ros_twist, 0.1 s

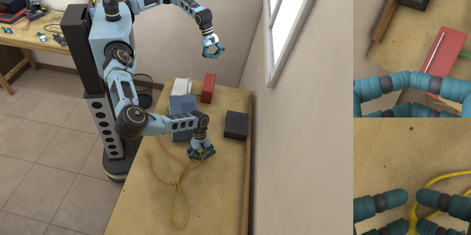R 406 -473 16, 11 -30 -95, -99 -9 -9, 6, tips 19 -11 109, 19 11 109, -19 12 109, -19 -11 109. L 544 6 219, 30 -42 -85, -95 -11 -28, 0, tips 19 3 108, 19 -6 109, -19 -5 107, -19 4 107. Base. Camera 213 -986 946, 8 64 -77, 99 -11 2

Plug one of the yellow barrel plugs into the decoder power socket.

right_twist: {linear: {x: -0.027, y: -0.002, z: -0.005}, angular: {x: -0.25, y: 0.02, z: 0.77}}
right_gripper: {position: 0.007}
right_thumb: {thumb_x: 0.000, thumb_y: 0.000, thumb_z: 0.000}
right_index: {index_x: 0.000, index_y: 0.000, index_z: 0.000}
right_middle: {middle_x: 0.000, middle_y: 0.000, middle_z: 0.000}
right_ring: {ring_x: 0.000, ring_y: 0.000, ring_z: 0.000}
left_twist: {linear: {x: 0.000, y: 0.000, z: 0.000}, angular: {x: 0.00, y: 0.00, z: 0.00}}
left_gripper: {position: 0.000}
left_thumb: {thumb_x: 0.000, thumb_y: 0.000, thumb_z: 0.000}
left_index: {index_x: 0.000, index_y: 0.000, index_z: 0.000}
left_middle: {middle_x: 0.000, middle_y: 0.000, middle_z: 0.000}
left_ring: {ring_x: 0.000, ring_y: 0.000, ring_z: 0.000}
cmd_vel: {linear: {x: 0.000, y: 0.000}, angular: {z: 0.00}}
